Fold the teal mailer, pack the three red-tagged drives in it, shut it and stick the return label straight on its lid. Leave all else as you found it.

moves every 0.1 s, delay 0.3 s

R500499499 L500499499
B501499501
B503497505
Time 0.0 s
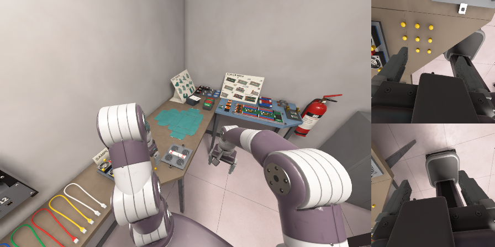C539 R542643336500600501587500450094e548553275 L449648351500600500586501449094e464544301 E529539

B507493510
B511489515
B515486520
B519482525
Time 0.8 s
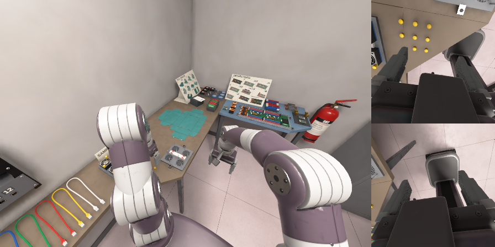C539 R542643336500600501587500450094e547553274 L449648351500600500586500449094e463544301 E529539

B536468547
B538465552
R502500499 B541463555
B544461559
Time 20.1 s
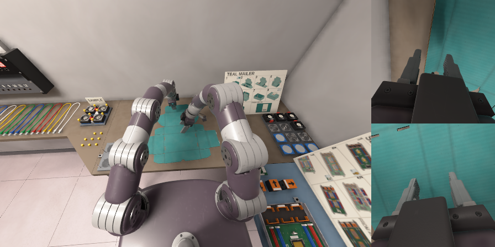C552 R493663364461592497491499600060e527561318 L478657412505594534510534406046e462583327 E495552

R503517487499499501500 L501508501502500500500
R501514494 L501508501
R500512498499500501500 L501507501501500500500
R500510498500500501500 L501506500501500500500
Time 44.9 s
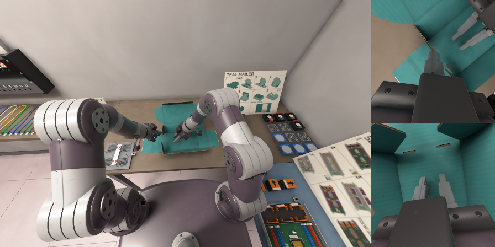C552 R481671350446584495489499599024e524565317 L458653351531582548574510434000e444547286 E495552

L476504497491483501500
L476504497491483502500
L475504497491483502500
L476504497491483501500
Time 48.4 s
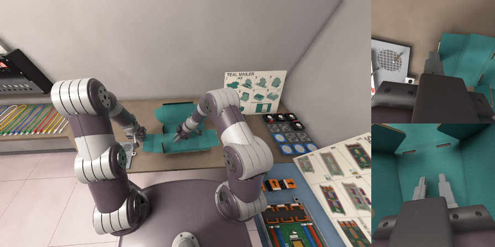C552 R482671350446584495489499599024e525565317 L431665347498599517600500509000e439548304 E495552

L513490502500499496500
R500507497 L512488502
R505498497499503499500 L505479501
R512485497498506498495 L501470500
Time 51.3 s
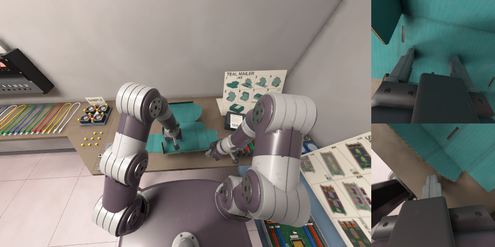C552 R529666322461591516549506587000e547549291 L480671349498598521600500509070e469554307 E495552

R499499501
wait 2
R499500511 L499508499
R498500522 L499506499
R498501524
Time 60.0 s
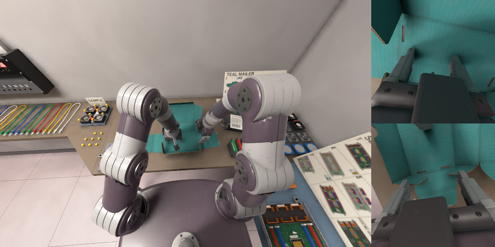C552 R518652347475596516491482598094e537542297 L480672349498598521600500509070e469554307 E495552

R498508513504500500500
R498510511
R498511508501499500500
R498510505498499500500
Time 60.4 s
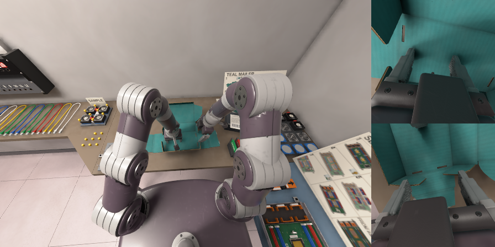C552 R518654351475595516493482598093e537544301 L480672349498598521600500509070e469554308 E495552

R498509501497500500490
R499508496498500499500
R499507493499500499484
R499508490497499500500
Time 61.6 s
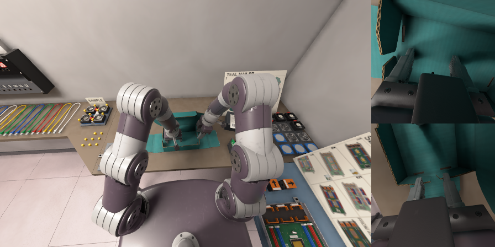C552 R518658351476597503492495600038e537548308 L480672349498598521600500509070e469554307 E495552

R499505497 L492455484499500497479
L479460486499500497500
L465472490498500497479
R499505498500500499500 L454486495
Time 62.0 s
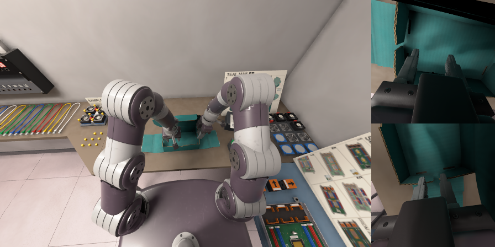C552 R518659350476597497492501600027e537549310 L479661345499598520600499509053e465546298 E495552

L448497498499501498488
L447500499499501498500
L446500498499500498500
L446499498499500498500
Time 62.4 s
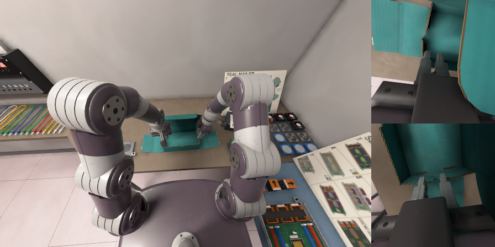C552 R518659350476597496492502600027e537549310 L466649341504598518599495509012e455538288 E495552

L447503499499500498500
L449509501499500499500
L458520505499500499500
L472533509499500499500
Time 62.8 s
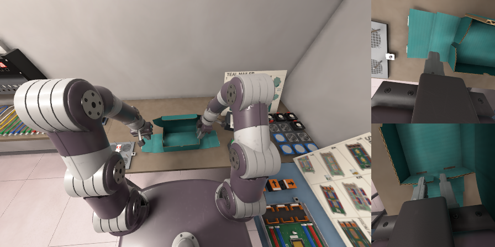C552 R519659350476597496492502600027e537549310 L444649341508598517599491508000e444538288 E495552

L486538510499500499500
L495534509
L499527507500500500500
L501520505
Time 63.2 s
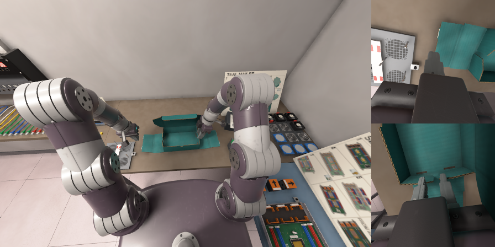C552 R519659350476597496492502600027e537549310 L427657343511598515599488508000e434544296 E495552

L501514503500500499500
hold
hold
hold
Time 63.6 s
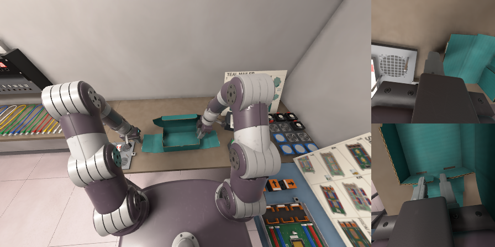C552 R519659350476597496492502600027e537549310 L425669346512598514599487508000e430552306 E495552

hold
R499504497499500500504 L508502500500500498500
L515504500500499496500
R499504498 L514500500500499494500
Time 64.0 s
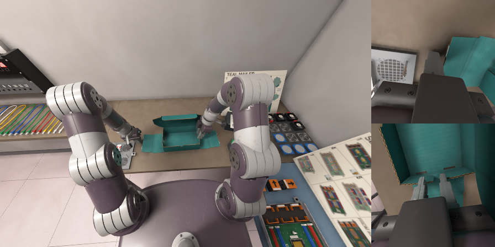C552 R519659350476597496492502600027e537549310 L425671347513598514599486508000e429553307 E495552

L509493500501500492500
L508488500501501489500
R500505498 L509486500501501488500
L510487500501500489500
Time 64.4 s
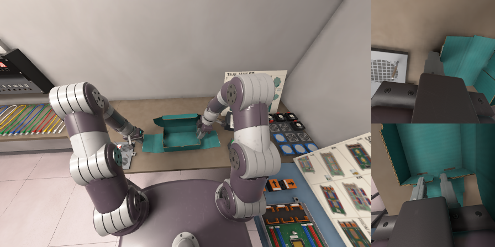C552 R519659350476597496492503600030e537549310 L430671347519597515598480509000e430554308 E495552

L510487500500500490500
L510486501500500491500
L511485502501500492500
L514483502501500494500
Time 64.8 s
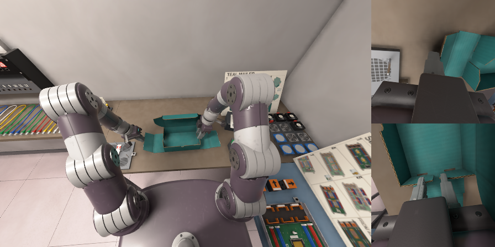C552 R519659350476597496492503600030e537549310 L433666347534593516593465508000e427553305 E495552

L516481502502500497512
L518482502502499498500
L519485503502499498528
L519490503502499498500
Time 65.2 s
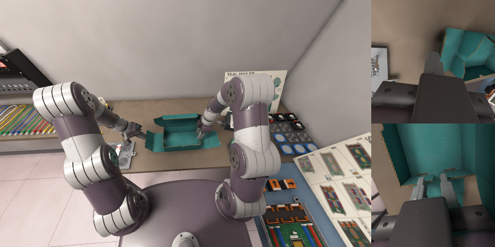C552 R519659350476597496492503600030e537549310 L438659348543589516589456508000e427551303 E495552

L519493503502499499540
L519497502502499500540
L518499502502499500524
L518501502501499499500
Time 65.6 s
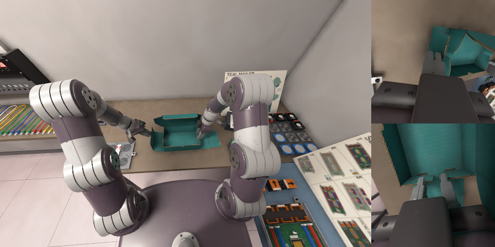C552 R518659350476597496492503600030e537549310 L445654349544587520588454507018e432547300 E495552

L517501503500500498512
L517503503500500497500
L517504504500500496500
L517505503500500495500
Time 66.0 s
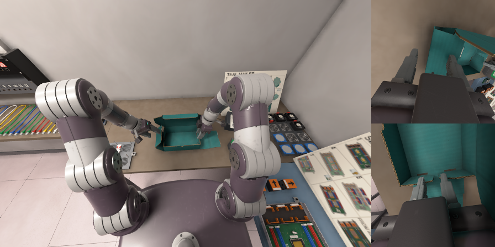C552 R518659350476597496492503600030e537549310 L453654350545587522588453508069e436546300 E495552

L518505502500500495493
L518504501
L516503501500500500490
L514502500500500502500
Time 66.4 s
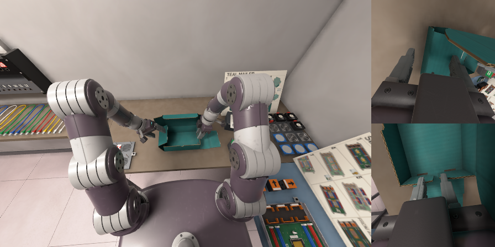C552 R518659350476597496492503600030e537549310 L461656351551583521584446507063e438549304 E495552

L512503500500500504495
L508505500500500508500
L503507500500500512497
L500508500500500515500
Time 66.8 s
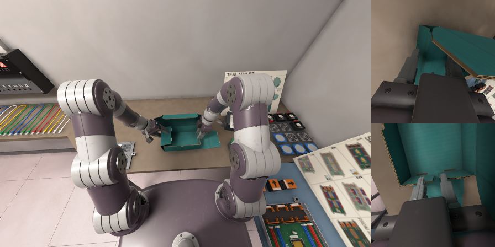C552 R518659350476597495492503600030e537549310 L466657352550584522585447508048e441549304 E495552

L500509499500500515496
L499510499499500517500
L499511499499500518497
L499509500501500516500
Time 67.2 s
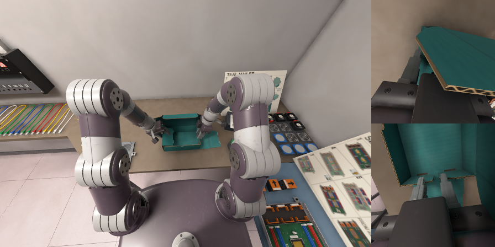C552 R518659350476597496492503600030e537549310 L467660352534591522593463508041e447548304 E495552

L499507500502500514500
L499505499502500513500
L498504499504499511500
L497504499505499509500
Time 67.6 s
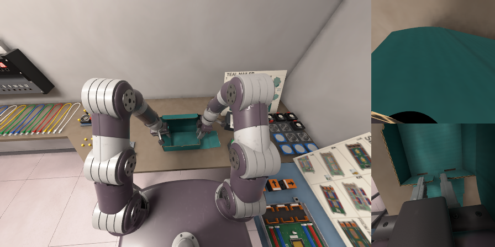C552 R518659350476597495492503600029e537549310 L467664352512597522599486508039e454548304 E495552

L498503499506500508500
L498503500506500508500
L498503500507500508500
L496504500509501509500
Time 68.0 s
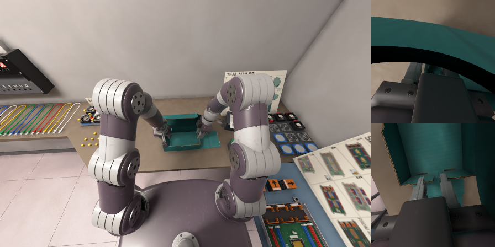C552 R518659350476597495492503600029e537549310 L466666352497596529600501508039e460549304 E495552

Re499503502 L495505500513501510500e508515484
Re499503503 L495505501515502511497e508518484
Re499502503 L496504501517503510500e507519484
L495501502517503508495
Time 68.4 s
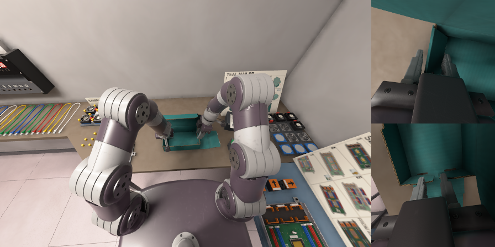C552 R518659350476597495492503600029e537549310 L466667352487591540599510508039e462552300 E495552

L494499501515503505482
L493499501510501503500
L494500501505500502490
L494500501502498502490
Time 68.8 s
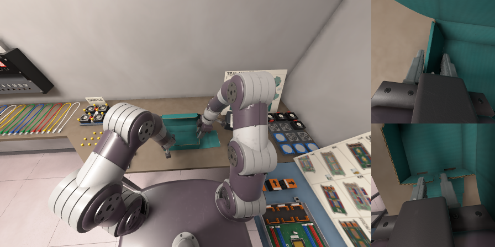C552 R518658350476597496492503600030e537548310 L465666353480577561598520507028e465558293 E495552

L494500501501498502490
L495501501501498500490
L496501501502498497491
L496501501503498494491
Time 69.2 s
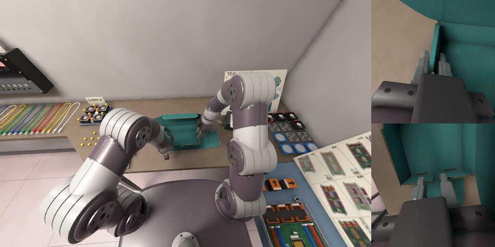C552 R518658350476597496492503600030e536548310 L464665353482574565598518506019e463560290 E495552

R499504498 L496501501503498493494
R503495499500502499500 L496502501502498496500
R507486500500505499492 L496502501
R514487502500514499500 L497504500
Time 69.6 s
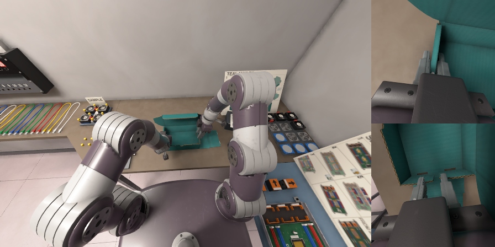C552 R518658350476597496492503600030e537548310 L464666353490574567600508506014e460560288 E495552

R520493504500523498492 L498506499
R524499505500528498500 L498508499
R525502505499529498494 L498511499
R525502505499529498500 L498513499
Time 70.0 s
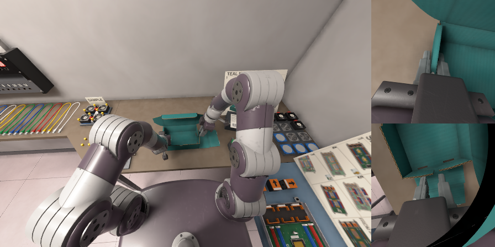C552 R523654350476597499507503600014e539545307 L464666353492573567600505507014e459561286 E495552

R524502505499529498494 L497515499
R524503506500529498500 L497516499
R525503506500529498500 L497517499
R525503506499529498500 L497516499
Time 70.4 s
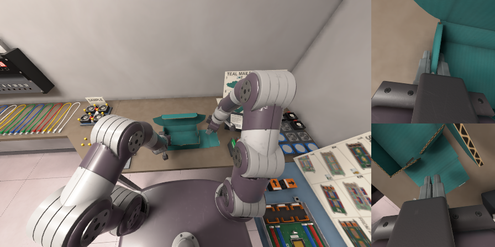C552 R533654352480598507547503588000e543544306 L464667354492574567600504507014e459562287 E495552

R524503505499529498500 L497515500502499502500
R524505505499529498500
R523508505499529498500
R520513505499529497500
